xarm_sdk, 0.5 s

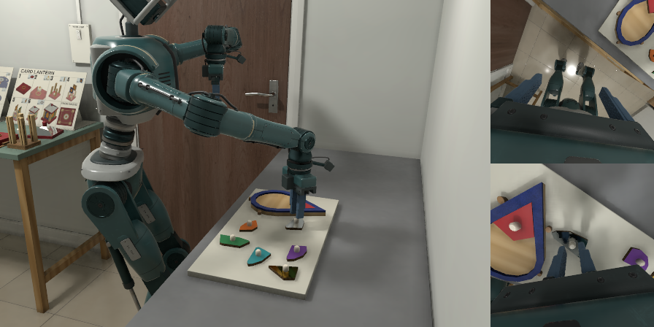R 515 -299 58, 0 0 -100, 37 -93 0, 24. L 283 58 301, 0 0 -100, 0 -100 0, 110. Base. Camera 319 -1470 607, 4 94 -33, 100 -4 2
right.set_servo_cartesian([514.9, -299.1, 57.7, 179.9, 0.0, 21.4])
right.set_gripper_position(183)
left.set_servo_cartesian([282.5, 57.6, 300.7, 180.0, 0.0, 0.0])
left.set_gripper_position(850)
base.move(0.0, 0.0, 0.0)

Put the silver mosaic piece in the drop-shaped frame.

right.set_servo_cartesian([514.3, -299.1, 38.2, 180.4, -0.2, 21.4])
left.set_servo_cartesian([282.6, 57.5, 300.6, 180.0, 0.0, 0.0])
base.move(-0.2, 0.1, 0.0)
